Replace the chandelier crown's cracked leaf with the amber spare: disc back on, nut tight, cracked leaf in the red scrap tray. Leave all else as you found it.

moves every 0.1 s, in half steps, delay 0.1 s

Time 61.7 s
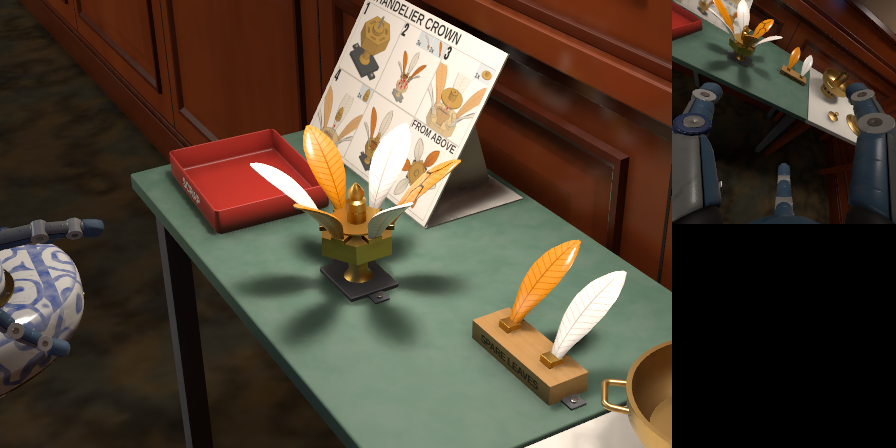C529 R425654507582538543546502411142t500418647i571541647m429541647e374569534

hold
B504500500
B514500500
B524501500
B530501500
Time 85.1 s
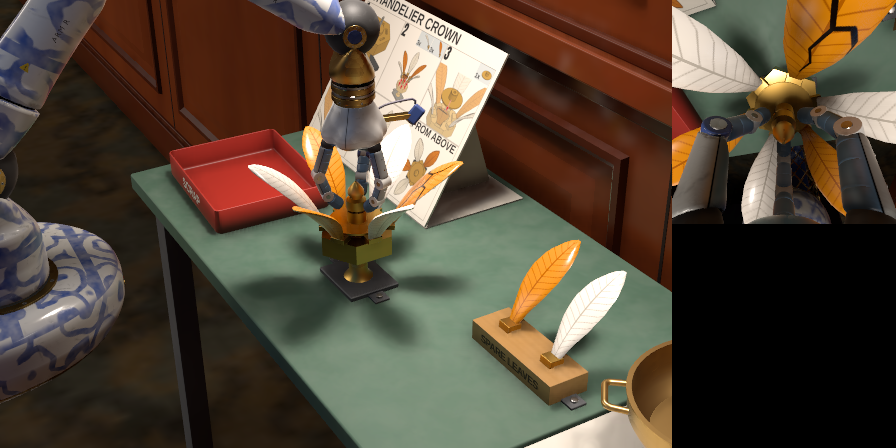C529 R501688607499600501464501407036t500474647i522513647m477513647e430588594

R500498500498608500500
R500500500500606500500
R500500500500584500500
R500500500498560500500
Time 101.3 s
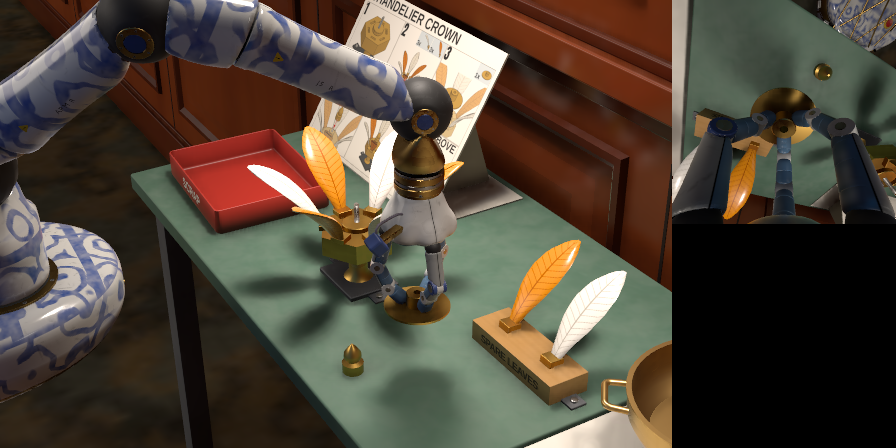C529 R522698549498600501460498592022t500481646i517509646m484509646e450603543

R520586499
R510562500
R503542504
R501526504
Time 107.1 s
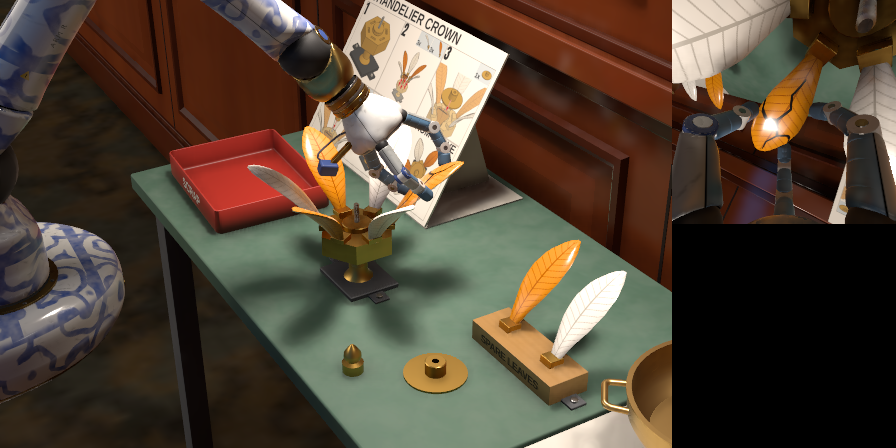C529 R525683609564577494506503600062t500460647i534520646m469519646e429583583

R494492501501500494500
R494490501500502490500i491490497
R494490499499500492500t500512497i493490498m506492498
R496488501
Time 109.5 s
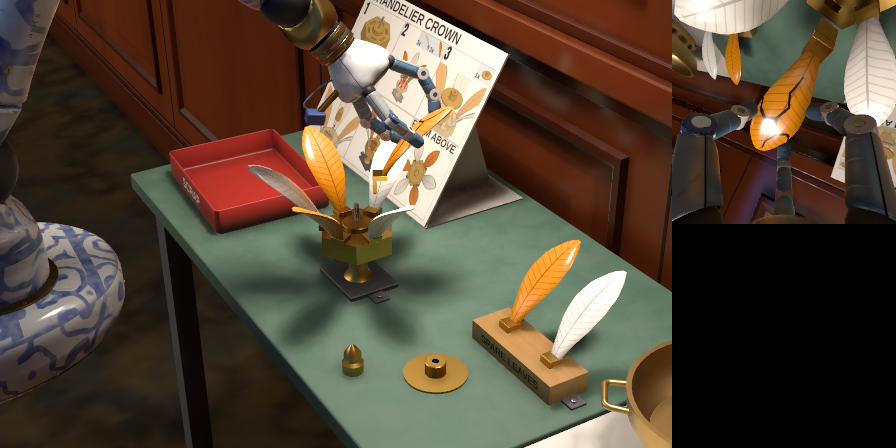C529 R521660611566574493508502600059t500458647i531518646m470517646e419576579

R433446562510506525500
R427468571511508527500
R425490575509510529500
R428510579509512531500
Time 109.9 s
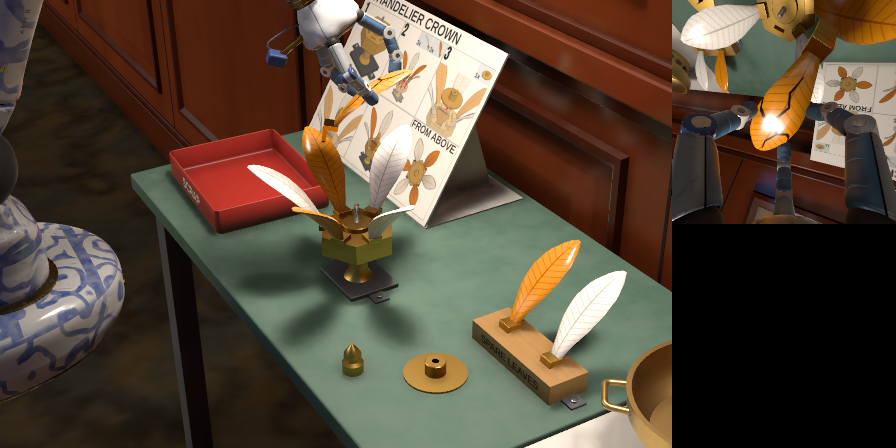C529 R506651625552585496513497599059t500458647i531518646m470517646e413573577

R432524578510512533500
R436536576510512533500
R438546575510512533500
R442554575508512533500
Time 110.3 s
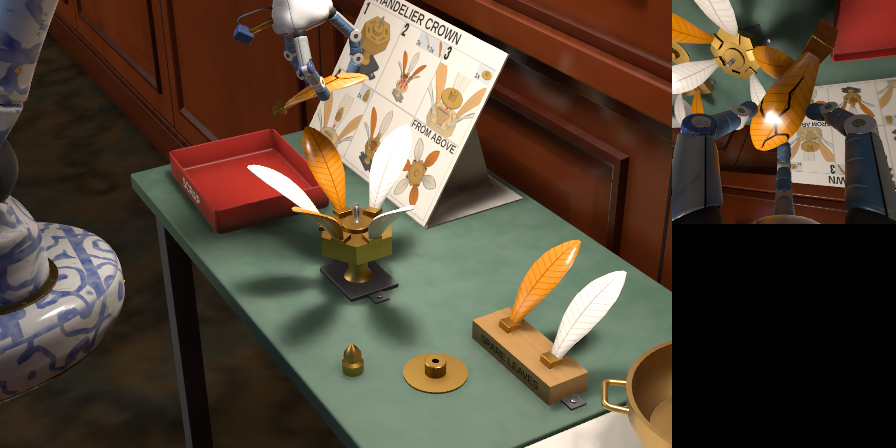C529 R488658643527596498524495597059t500458647i531518646m470517646e419578585

R446560576508512533500
R450564575507512531500
R451566571505512530500
R451568569504510526500
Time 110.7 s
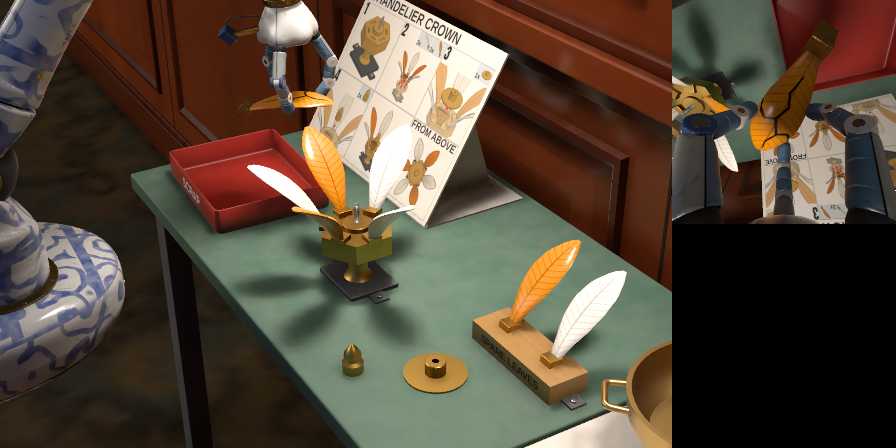C529 R478670658507600501533497594059t500458647i531518646m470517646e426584592

R451570571504508522500
R454572566503506516500
R458576564502506512500
R464580553
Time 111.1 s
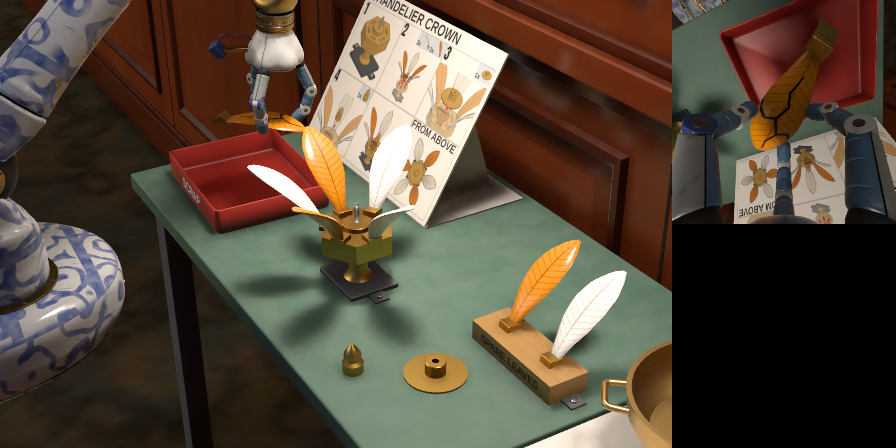C529 R465688674491600502539502592059t500458647i531518646m470517646e434598606

R472578537502500502500
R483560521
R495540507
R500518500e510508498
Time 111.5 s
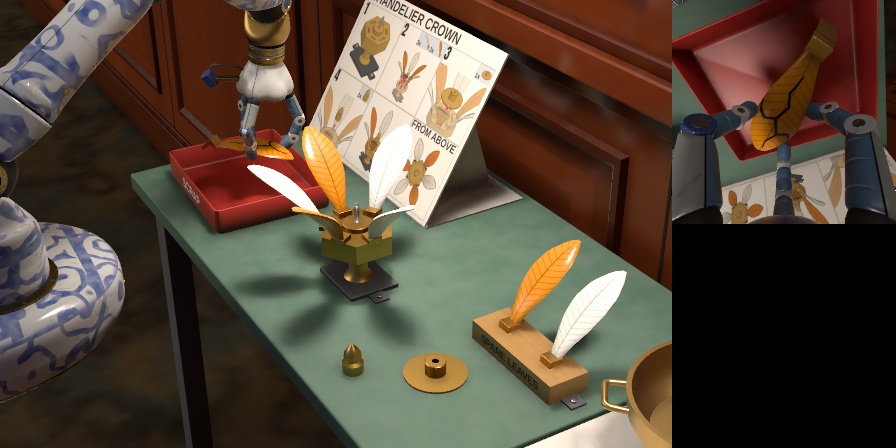C529 R461701680490599503539502592059t500458647i531518646m470517646e435604611

hold
R500500500
hold
R500500500
R500510498502502500500
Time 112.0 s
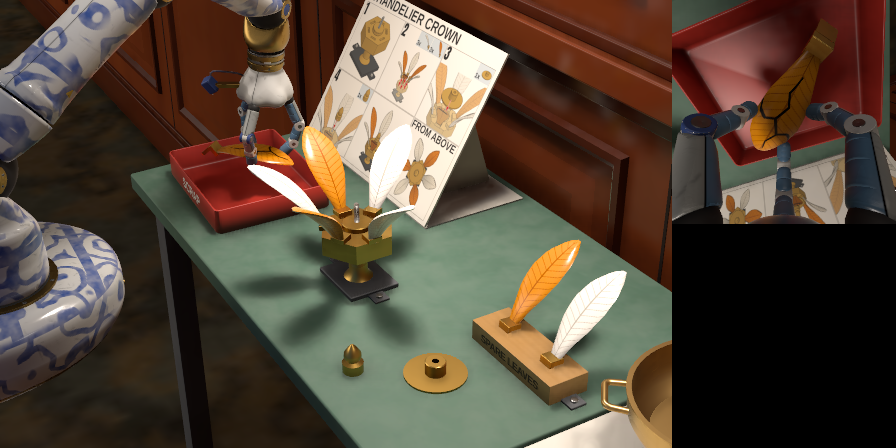C529 R461702680490599503539501592059t500458647i531518646m470517646e436605611

R500524498
R498538498502502500500
R498548500502504500500
R498542498502504500500
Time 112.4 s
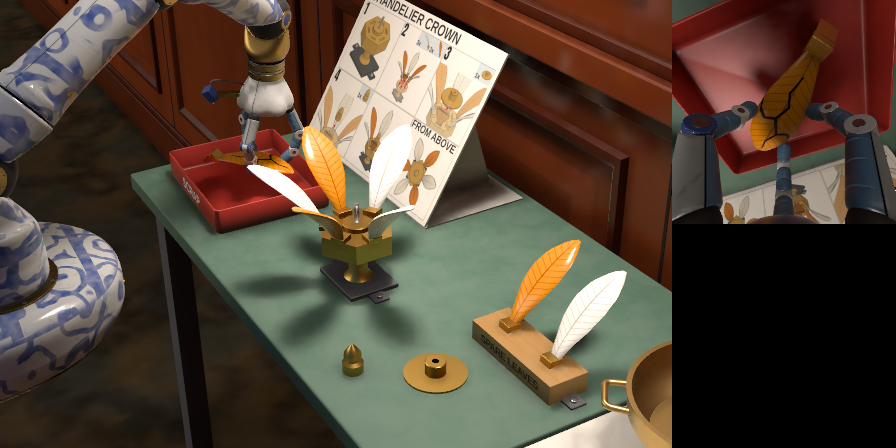C529 R461709680490599504541500591059t500458647i531518646m470517646e437608612

R498532498
R498522498
R500516500
R500508500
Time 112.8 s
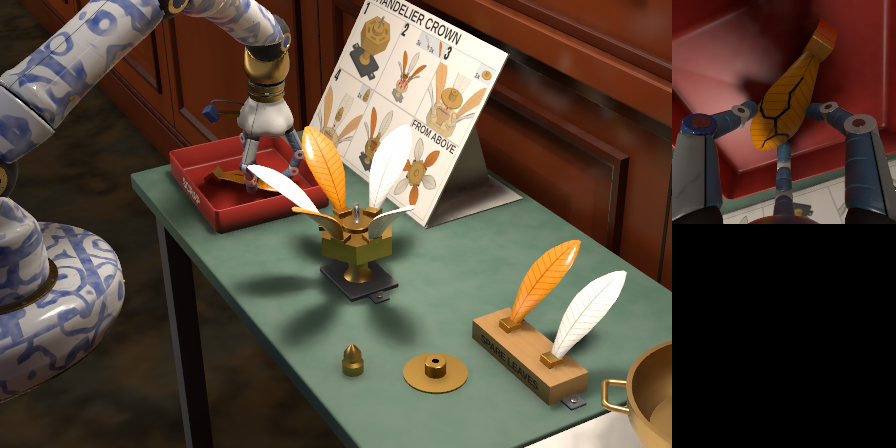C529 R461715680490599505542499591059t500458647i531518646m470517646e438610613

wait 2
Rt500507499i497495499m501496499
R500500500t500499500i500500501m501500500
R500498500i501500500m499500500
R500496500t500499500i502501500m498501500
R502484498t500499500i502501500m497501500
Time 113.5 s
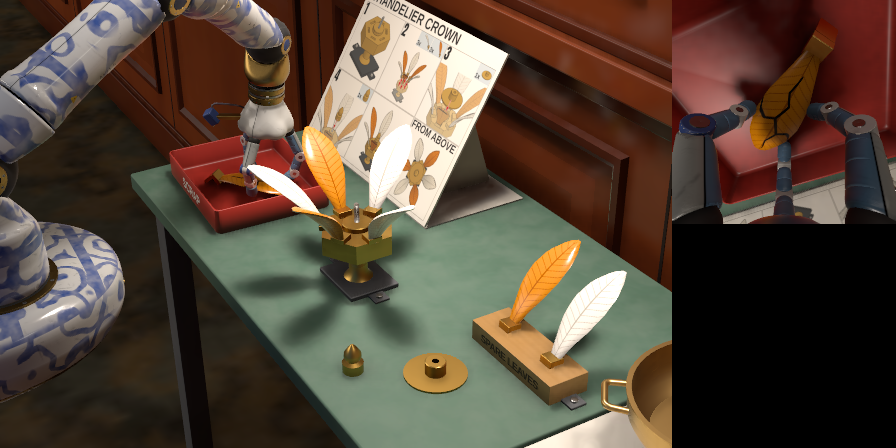C529 R461716680490599505542499591062t500456647i532519646m470518646e438611613

R504468497t500498500i503501500m497501500
R507442495t500493500i508504500m490505500
R511422490t500495500
R513406482t500498500
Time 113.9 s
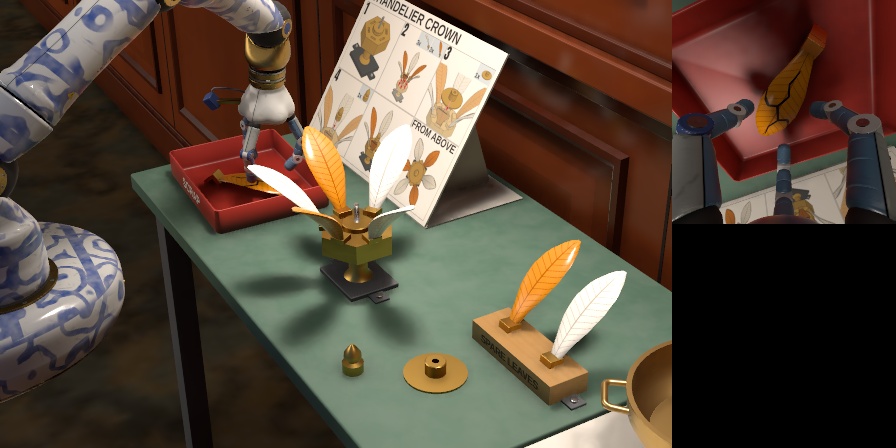C529 R462704678491599505542499591076t500451647i539522646m462522646e436605610

R518402475i503502500m497502500
R524404463
R529408455
R535414445
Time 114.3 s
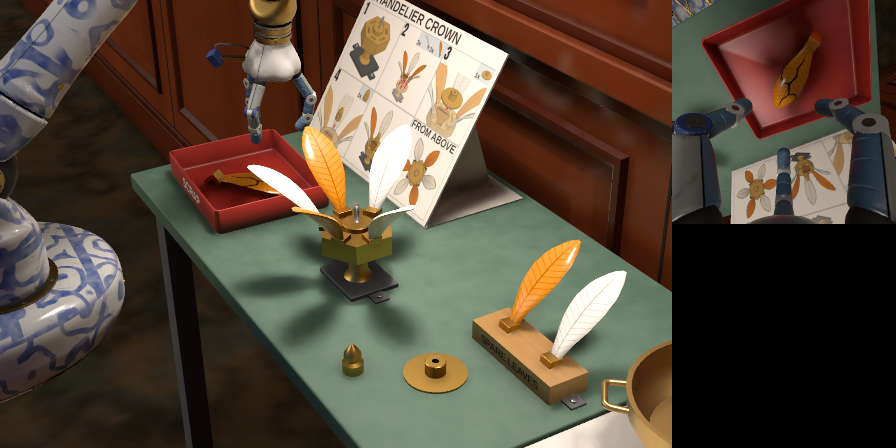C529 R467686672491599506542499591080t500452647i541524646m459524646e434597603

R540422437
R545432430500496498500
R549440427503492491500
R552448422502488489500
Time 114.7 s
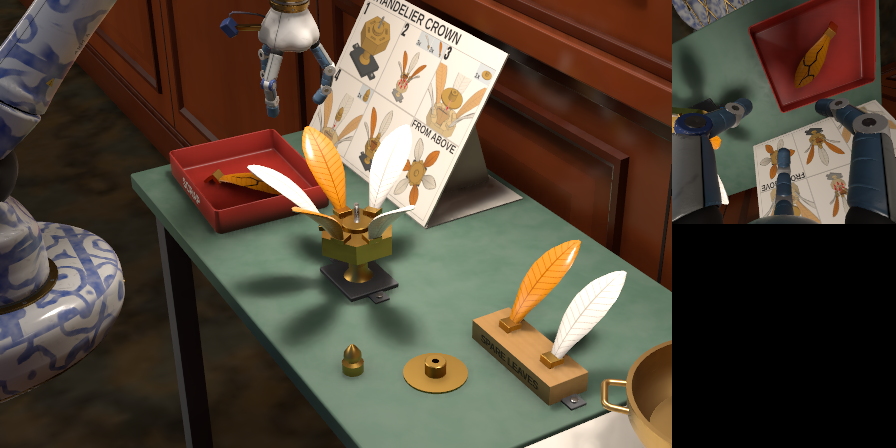C529 R476669658492600507540497592080t500452647i541524646m459524646e432589593

R554454420502484488500
R557462417504482485500
R559468417503482483500
R561474417503480481500
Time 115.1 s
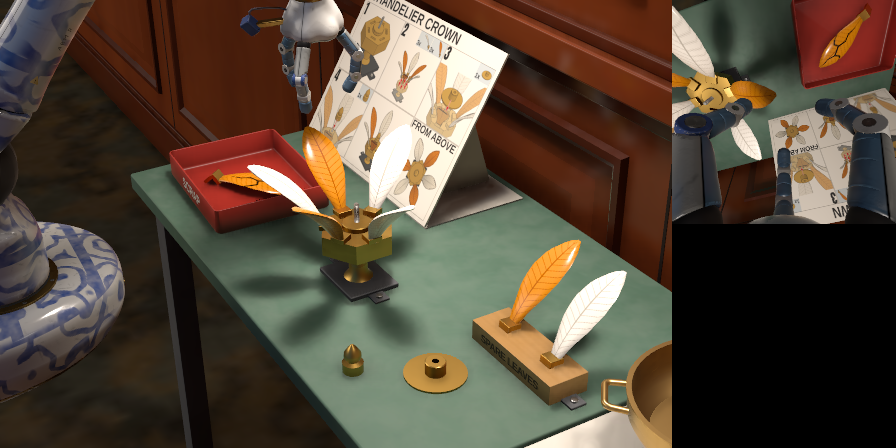C529 R489660641502599510528490596080t500452647i541524646m459524646e429582582

R561480415503480479500
R563486414502480477500
R565490416502478477500
R565494416500478478500
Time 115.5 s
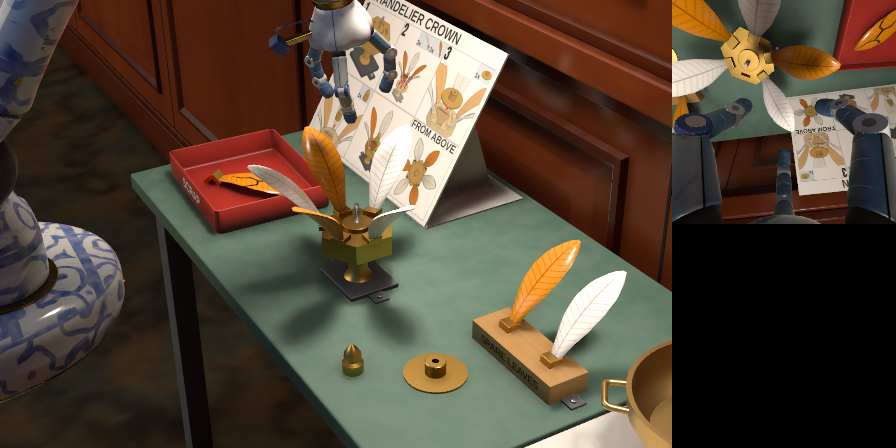C529 R505656620518597515507484598080t500452647i541524646m459524646e425578569

R565500416500478476500e501498455
R565506416500478476500
R567510416498478476500
R566514420498480474500
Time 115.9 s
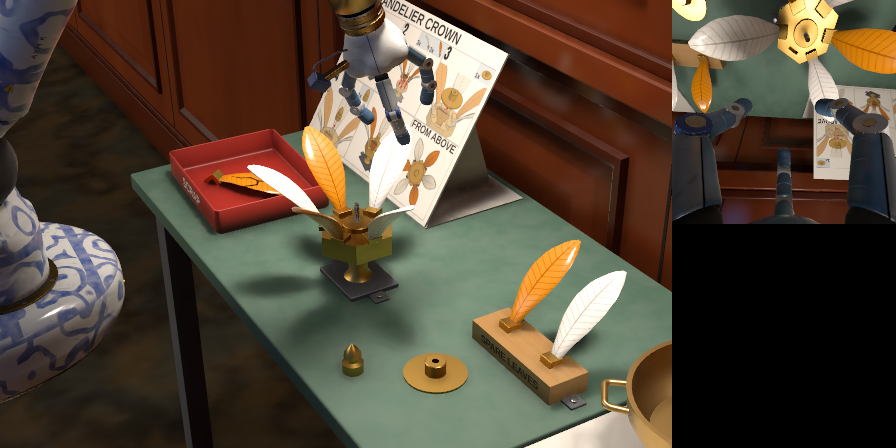C529 R520657602532593519487485598080t500452647i541524646m459524646e427578560

R564520422498480474500
R564528422496480476500
R566534422496482476500
R565542426496484476500
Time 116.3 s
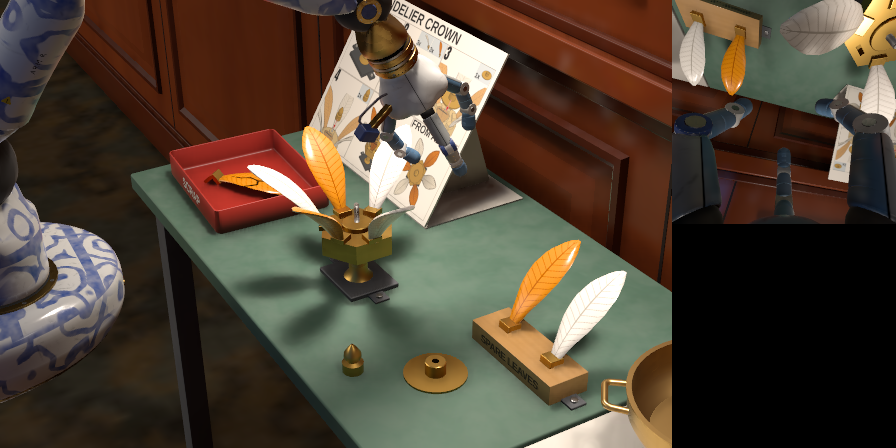C529 R533661587543587522472490595080t500452647i541524646m459524646e430581553

R561550431496484478500
R557562438495486481500
R552572449495488481500
R545580466495490483500
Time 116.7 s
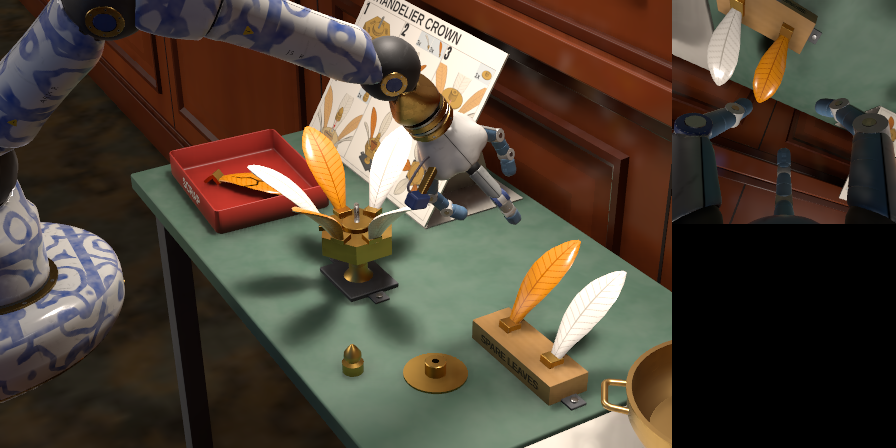C529 R548675571555580525459499591080t500452647i541524646m459524646e440593539

R535580482498492486500
R526562498499496492500
R517538505499500494500
R508518509
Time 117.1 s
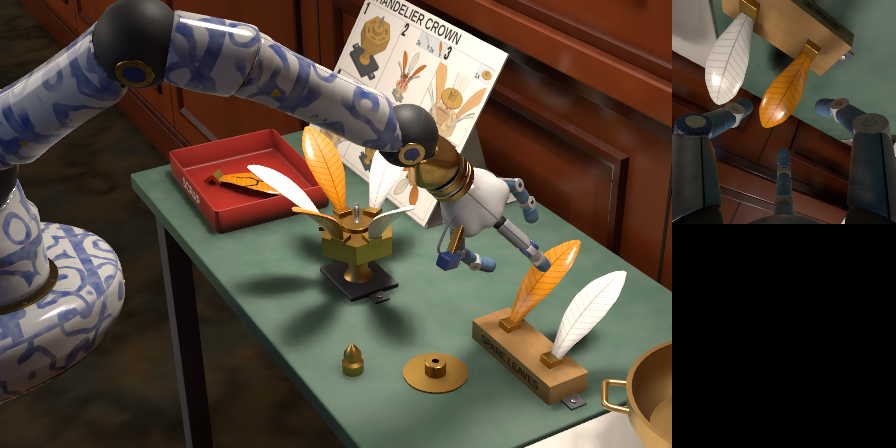C529 R555687568559577526455503589080t500452647i541524646m459524646e446602535

R501506504500500500500
hold
hold
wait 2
R509508505
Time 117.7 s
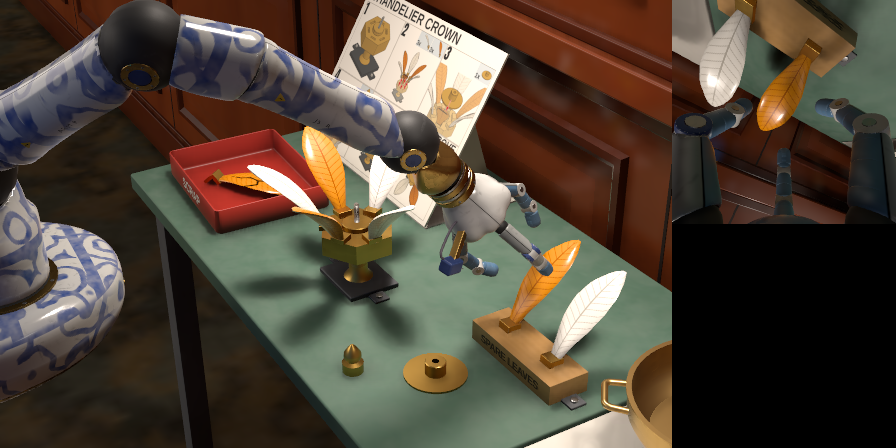C529 R555689569559576526455504589080t500452647i541524646m459524646e447603536

R517518507
R524526510498502500500
R524530512
R522528512
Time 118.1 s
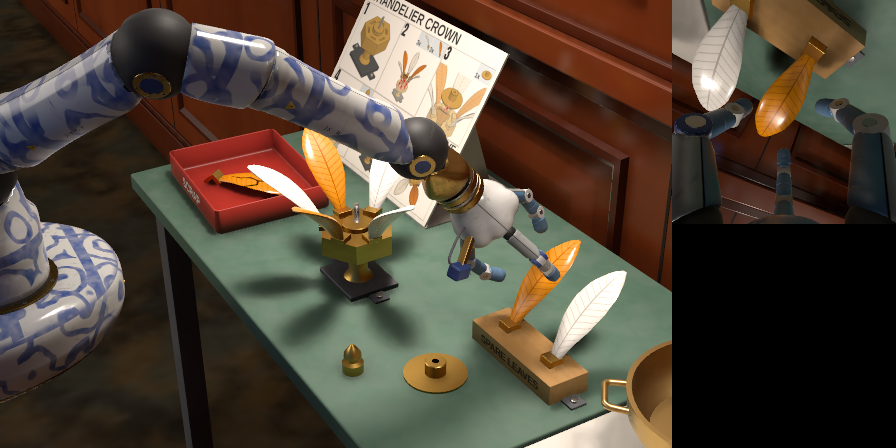C529 R558692570559576526456504590080t500452647i541524646m459524646e451606538

R519522507500502498500
R511512504
hold
hold
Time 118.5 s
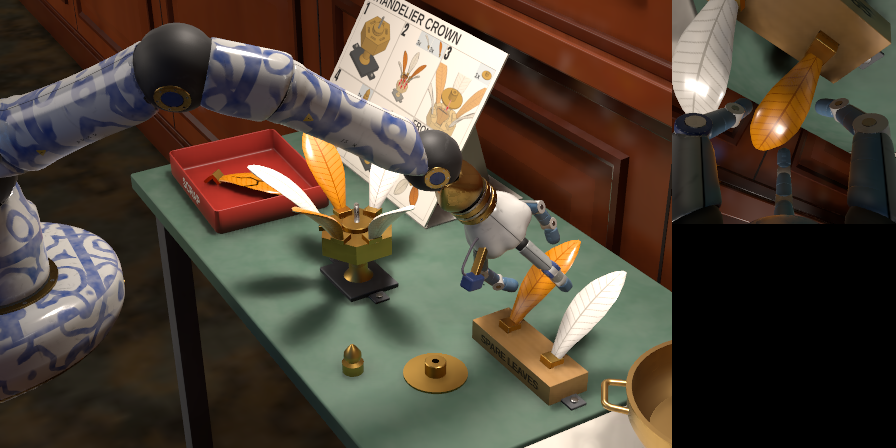C529 R562697572560576525457505590080t500452647i541524646m459524646e454611540

Rt500503500i498499500m502499500
Rt500508500i493496500m507496500
Rt500512500i490494500m510494500
Rt500502500i498499500m502499500
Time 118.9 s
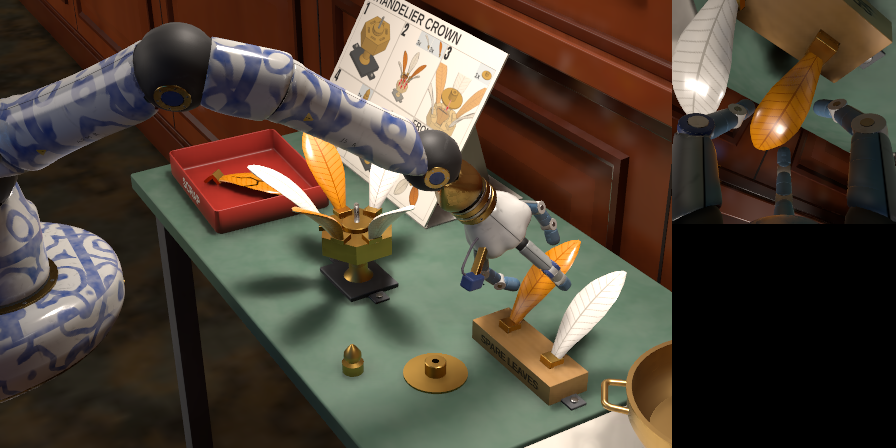C529 R562697572560576525457505590068t500458647i536521647m464521646e454611540

Rt500505499i494496499m506497499
Rt500508498i490493498m509495498
Rt500511497i487492497m512493497
R498496498502500498500m509494498
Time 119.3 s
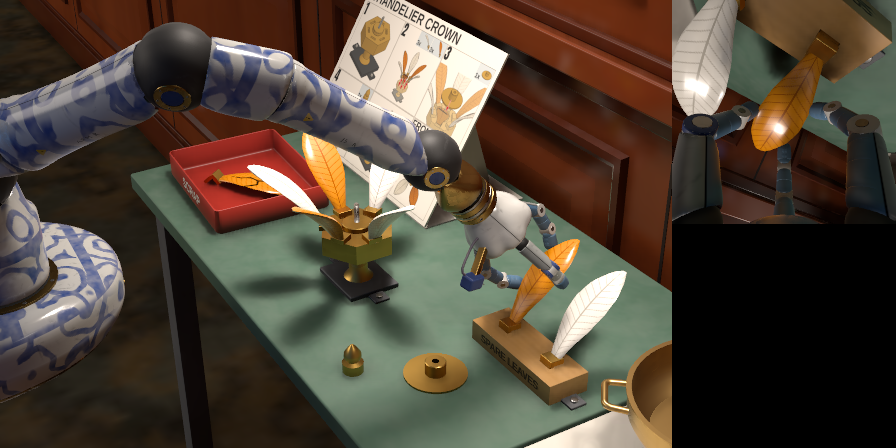C529 R562697572560576525457505590060t500460647i532520646m470519646e454611540

R495494497503500495500t500513497i490491497m509493498
R493492495505500493500m507492498
R495490495505500493500i493490498
R496488499
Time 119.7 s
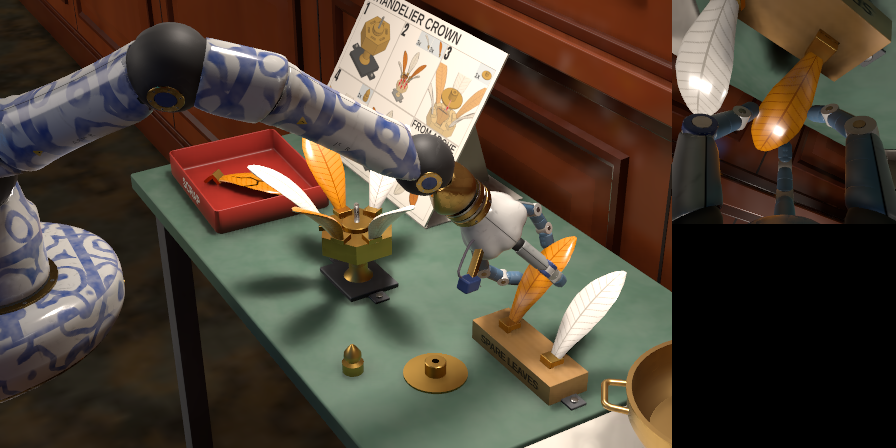C529 R561696572563573527457504590058t500460646i530520646m471519646e453610538

R498486500t500512498i493489498
hold
hold
Ri494489497m506492498
